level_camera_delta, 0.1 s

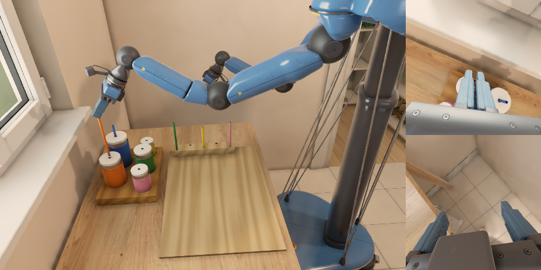R -31 703 1488, -45 87 18, 47 6 88, 94. L -389 486 902, -60 78 -17, -28 0 96, 7. Base. Camera 1587, -3 55 83, 100 5 0

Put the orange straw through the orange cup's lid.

R500500500 L500509500500500500493 B500500500
